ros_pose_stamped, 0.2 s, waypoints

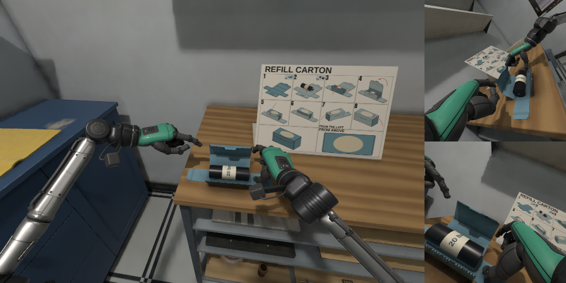R 574 -76 39, 54 29 -79, 82 5 57, 47, tips 15 6 124, 15 92 125, 6 44 74, -10 40 66, -22 39 60. L 569 152 73, 23 -41 -88, -41 78 -47, 0, tips 33 -78 95, 29 -109 121, 6 -41 64, -10 -38 59, -22 -37 55. Base. Camera 175 10 428, 79 9 -61, 10 -99 -2
right_pose: {position: {x: 0.5742, y: -0.0759, z: 0.0386}, orientation: {x: 0.618, y: 0.717, z: 0.303, w: 0.113}}
right_gripper: {position: 0.0467}
right_thumb: {thumb_x: 0.0153, thumb_y: 0.0060, thumb_z: 0.1241}
right_index: {index_x: 0.0152, index_y: 0.0918, index_z: 0.1251}
right_middle: {middle_x: 0.0062, middle_y: 0.0438, middle_z: 0.0745}
right_ring: {ring_x: -0.0098, ring_y: 0.0400, ring_z: 0.0659}
right_little: {little_x: -0.0216, little_y: 0.0390, little_z: 0.0597}
left_pose: {position: {x: 0.5691, y: 0.1518, z: 0.0727}, orientation: {x: -0.235, y: 0.941, z: -0.236, w: 0.065}}
left_gripper: {position: 0.0000}
left_thumb: {thumb_x: 0.0329, thumb_y: -0.0779, thumb_z: 0.0945}
left_index: {index_x: 0.0291, index_y: -0.1095, index_z: 0.1213}
left_middle: {middle_x: 0.0057, middle_y: -0.0405, middle_z: 0.0643}
left_ring: {ring_x: -0.0097, ring_y: -0.0376, ring_z: 0.0587}
left_little: {little_x: -0.0219, little_y: -0.0373, little_z: 0.0550}
base: {forward: 0.0000, left: 0.0000, turn_left: 0.000}

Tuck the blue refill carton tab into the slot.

right_pose: {position: {x: 0.5777, y: -0.0756, z: 0.0285}, orientation: {x: 0.618, y: 0.715, z: 0.304, w: 0.117}}
right_gripper: {position: 0.0553}
right_thumb: {thumb_x: 0.0144, thumb_y: -0.0033, thumb_z: 0.1236}
right_index: {index_x: 0.0151, index_y: 0.0925, index_z: 0.1254}
right_middle: {middle_x: 0.0062, middle_y: 0.0438, middle_z: 0.0746}
right_ring: {ring_x: -0.0098, ring_y: 0.0401, ring_z: 0.0666}
right_little: {little_x: -0.0212, little_y: 0.0387, little_z: 0.0600}
left_pose: {position: {x: 0.5708, y: 0.1485, z: 0.0700}, orientation: {x: -0.237, y: 0.940, z: -0.238, w: 0.064}}
left_thumb: {thumb_x: 0.0327, thumb_y: -0.0786, thumb_z: 0.0939}
left_index: {index_x: 0.0291, index_y: -0.1094, index_z: 0.1213}
left_middle: {middle_x: 0.0057, middle_y: -0.0402, middle_z: 0.0643}
left_ring: {ring_x: -0.0096, ring_y: -0.0381, ring_z: 0.0589}
left_little: {little_x: -0.0216, little_y: -0.0370, little_z: 0.0552}
base: {forward: -0.0003, left: 0.0000, turn_left: 0.000}
